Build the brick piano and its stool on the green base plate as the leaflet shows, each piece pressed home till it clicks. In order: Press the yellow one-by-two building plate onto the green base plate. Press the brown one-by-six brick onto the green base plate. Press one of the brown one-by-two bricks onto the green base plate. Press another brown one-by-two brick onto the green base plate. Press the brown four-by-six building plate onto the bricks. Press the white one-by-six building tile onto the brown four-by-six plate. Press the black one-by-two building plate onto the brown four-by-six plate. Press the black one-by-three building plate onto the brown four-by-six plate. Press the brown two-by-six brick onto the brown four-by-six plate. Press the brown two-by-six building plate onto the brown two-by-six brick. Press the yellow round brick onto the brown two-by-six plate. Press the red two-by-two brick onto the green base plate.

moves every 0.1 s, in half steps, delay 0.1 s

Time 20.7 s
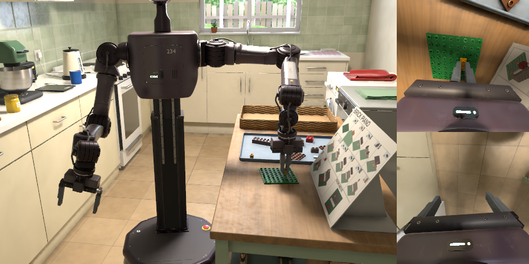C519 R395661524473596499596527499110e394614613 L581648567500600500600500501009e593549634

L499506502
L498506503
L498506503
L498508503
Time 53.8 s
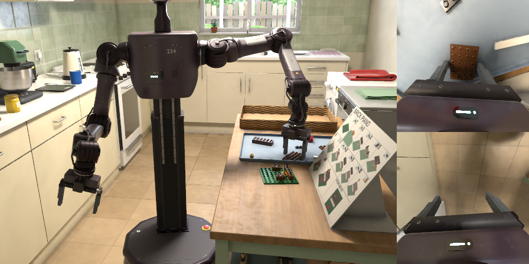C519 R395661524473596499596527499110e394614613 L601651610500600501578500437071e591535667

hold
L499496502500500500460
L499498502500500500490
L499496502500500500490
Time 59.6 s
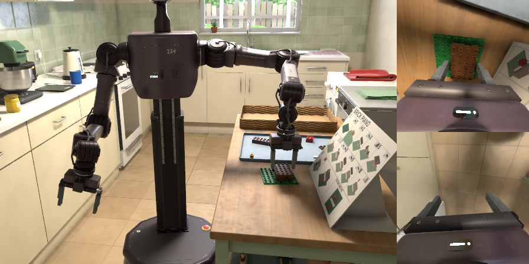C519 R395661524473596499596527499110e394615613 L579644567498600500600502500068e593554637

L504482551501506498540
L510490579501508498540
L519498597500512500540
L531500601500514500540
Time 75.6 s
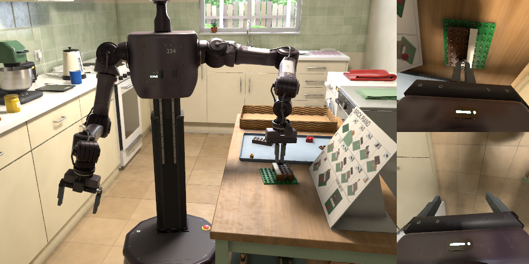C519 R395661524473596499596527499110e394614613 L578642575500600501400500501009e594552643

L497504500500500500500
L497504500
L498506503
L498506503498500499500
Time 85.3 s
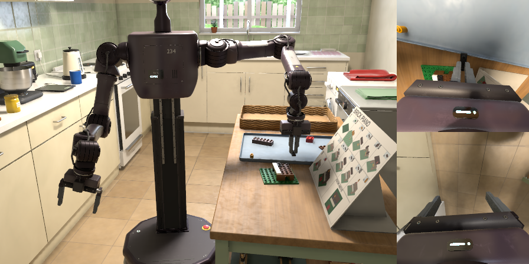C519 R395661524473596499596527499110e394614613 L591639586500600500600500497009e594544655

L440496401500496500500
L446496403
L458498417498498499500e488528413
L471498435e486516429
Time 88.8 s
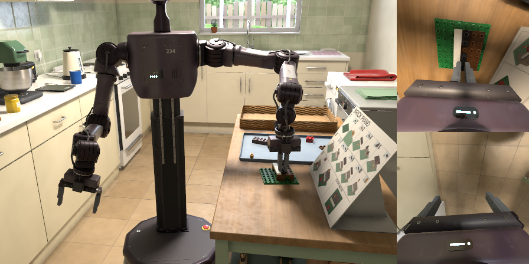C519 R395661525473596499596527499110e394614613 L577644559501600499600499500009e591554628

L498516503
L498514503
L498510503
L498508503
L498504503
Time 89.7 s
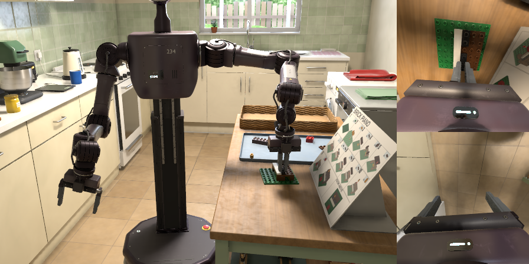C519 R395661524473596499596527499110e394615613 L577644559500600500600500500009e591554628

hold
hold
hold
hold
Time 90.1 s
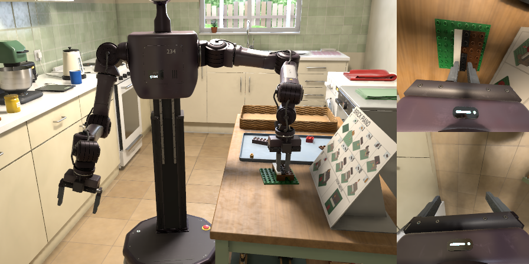C519 R395661524473596499596527499110e394615613 L577644559500600500600500500020e591554628

hold
L499490502
L499480504
L498476516498496499500
L496480532498490499520
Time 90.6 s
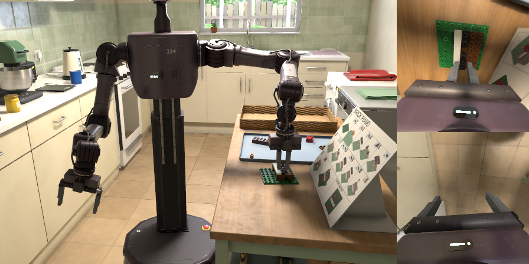C519 R395661524473596500596527499110e394615613 L577641560500600500600500500020e591554629

L497490560500482500500
L496498585500474500500
L495502605500466500500
L496502618500462500500
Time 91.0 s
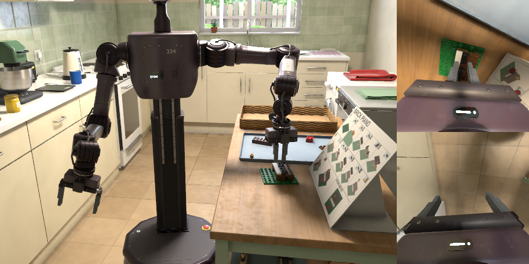C519 R395661524473596500596527499110e394615613 L577640574500600500599500517028e594550640

L494502624500462500500
L492502625502462501500
L494502624500460503500e474454603
L494502624500460500500e464456603
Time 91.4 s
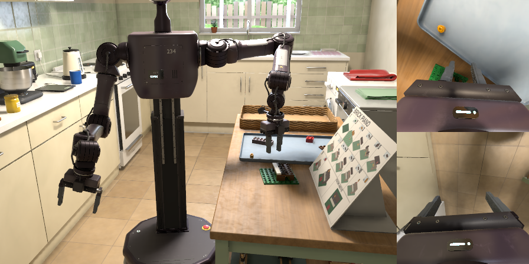C519 R395661525473596500596527499110e394615613 L576641605500600500587500549040e591537669

L494502624500460500500e453452598
L495502625500462500500e442448592
L495502622500462500500e432448589
L494502619500462500500e426452577
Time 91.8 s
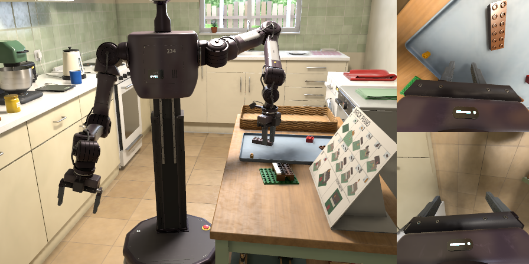C519 R395661525473596499596527499110e394614613 L576641629501600500571500570040e582528686

L494502606500466500500e429460559
L496502588500474500500e444458533
L497502560500482500500e468460509
L498502536500488500500e490466490
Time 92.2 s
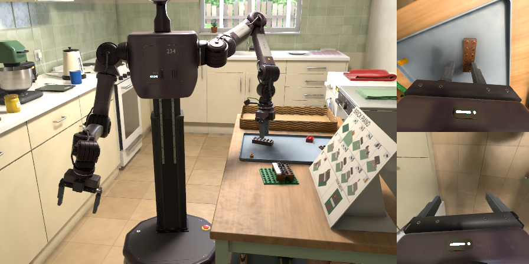C519 R395661525473596499596527499110e394614613 L575642651501600500552500586040e565516700

L499502517e502476484
L500500507e506486482
L498500503500500500500
hold
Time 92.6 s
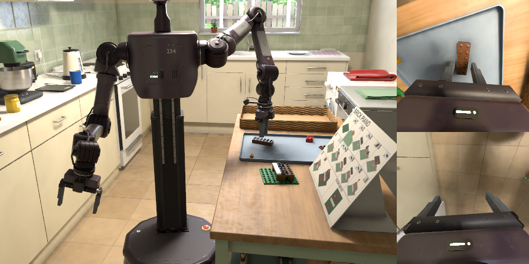C519 R395661524473596499596527499110e394614613 L575643654500600500550500587040e565512697

L499498502
hold
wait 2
L499506502
L499512502
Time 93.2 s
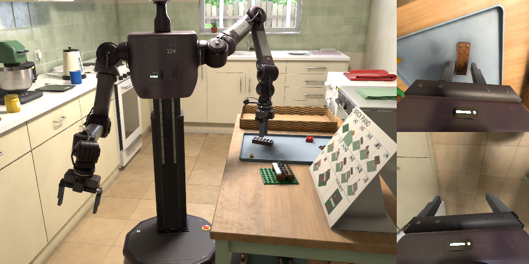C519 R395661525473596499596527499110e394614613 L575643654500600500549500587040e565512697

L499516502
L499518502
L497516500
L497510500500500500461
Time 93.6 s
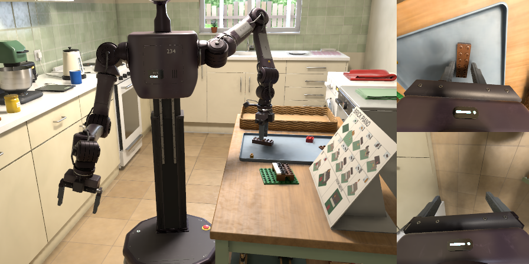C519 R395661525473596499596527499110e394614613 L575646654500600500549500587040e568515696

hold
hold
hold
hold
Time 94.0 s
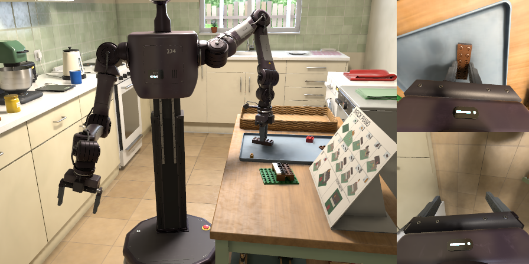C519 R395661524473596499596527499110e394614613 L575648653500600500550500587025e569516695

hold
L499496502
L499486502
L499472502
L498458496500502500500
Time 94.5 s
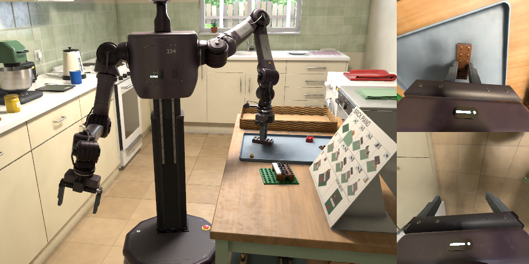C519 R395661524473596499596527499110e394614613 L575646653500600500549500587025e569515695

L499452484500506500500
L502464461500514500500
L506482436500522500500
L508492410499532502500e559536459
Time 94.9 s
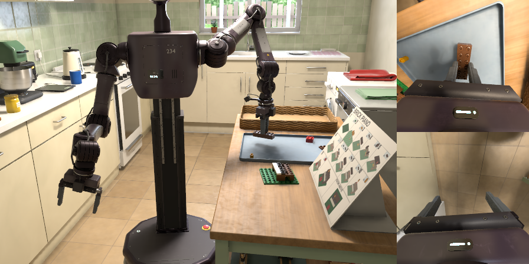C519 R395661525473596499596527499110e394614613 L575638649501600500554500584025e566510695

L512496389500540500500e575550442
L512496379500542500500e578558424
L510496374500544500500e572562416
L510494374498546499500e561568411
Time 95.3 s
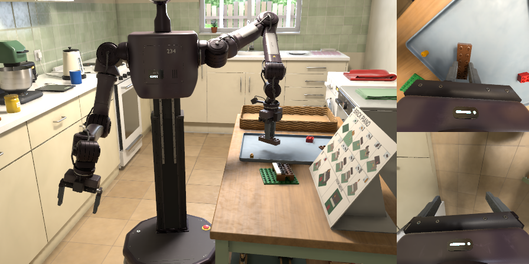C519 R395661524473596499596527499110e394614613 L578637625500600500576500565025e580520683

L510494374498544499500e552572406
L510496374500544500500e543578402
L510496374500544500500e531584400
L511498377498544499500
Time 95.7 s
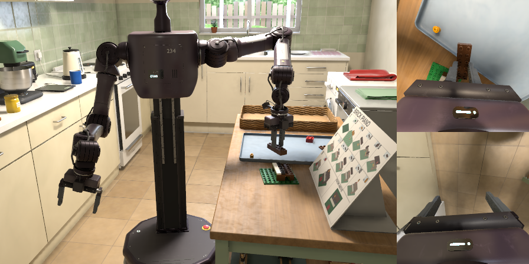C519 R395661524473596499596527499110e394614613 L581636597499600500593500536025e592535663

L509498389500540497500
L507498412500532497500
L504498435498524499500
L504500462498514499500
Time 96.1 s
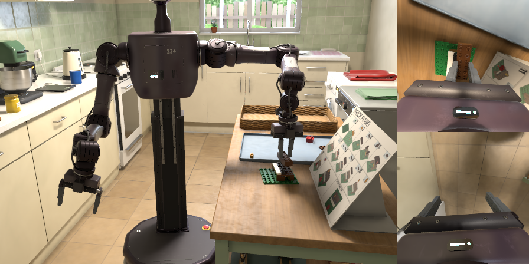C519 R395661524473596500596527499110e394615613 L583636572500600501600500506025e594551642

L501502483498506499500
hold
L499500502
hold
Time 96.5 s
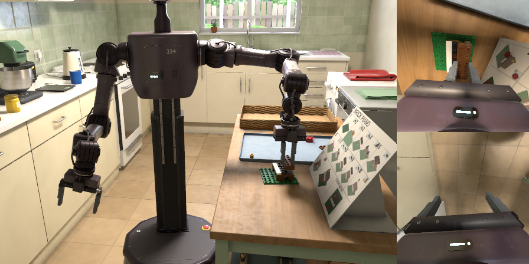C519 R395661525473596499596527499110e394615613 L583636566500600500600500499025e593554637

hold
hold
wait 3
L499504502501500498500
L500508500
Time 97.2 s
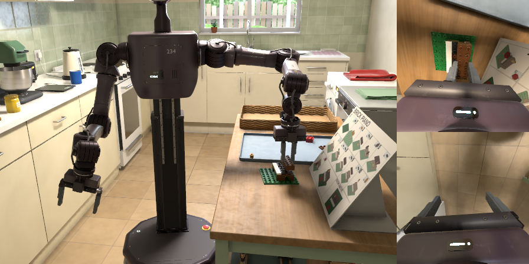C519 R395661524473596499596527499110e394615613 L583637566500600500600500499025e593554638

L498510499500500497500
L497508500
L498506503
L498506503
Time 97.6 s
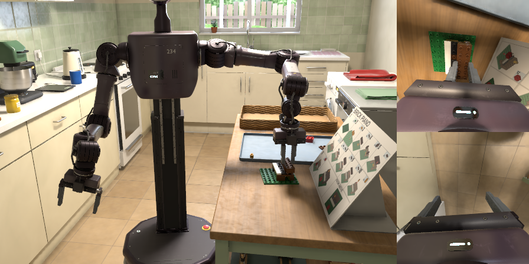C519 R395661524473596499596527499110e394615613 L583639566502600500600498499025e593555637

L498508503
L499510502500500503500
L499514502
L499520502
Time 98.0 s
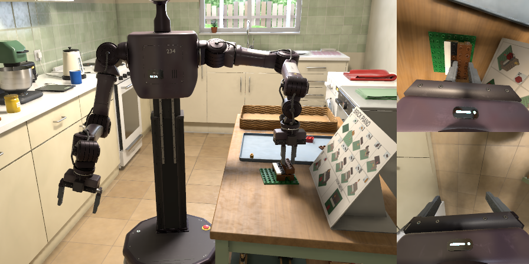C519 R395661525473596499596527499110e394614613 L584640566500600500600500500025e593555637

L499522502
L499528502
L499532502
L498536503
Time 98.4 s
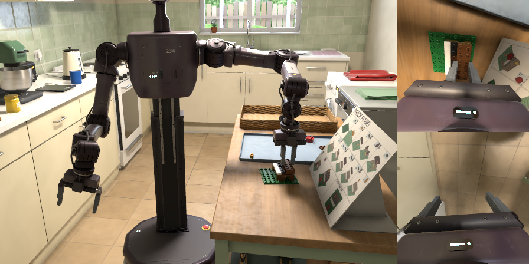C519 R394661525474596499596526499110e394614613 L583640566501600500600499500025e592555636

hold
hold
L499526502
L499520502
L499516502
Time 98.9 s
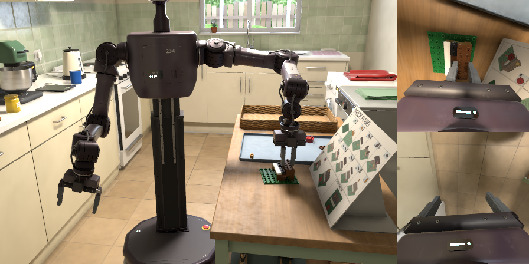C519 R394661525473596499596527499110e394614613 L584641566501600500600499500025e592556636

L498510503
L499506502
L499502502
L499500502
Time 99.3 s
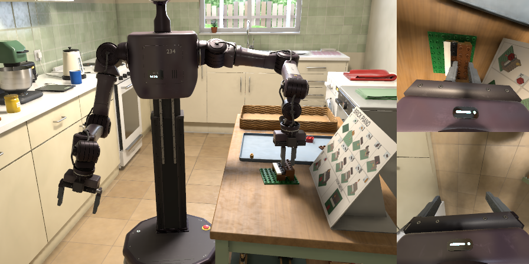C519 R395661524473596499596527499110e394615613 L584641566501600500600499500025e593555636

L498498503499502502511
hold
L498498503500500500500
hold
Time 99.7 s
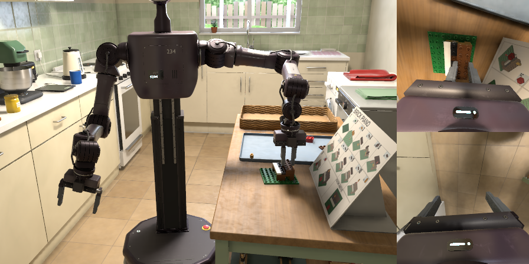C519 R395661524473596499596527499110e394615613 L584641566500600500600500499025e593555637

hold
L497498500
L499496502
L499488502
L500480507500502500500
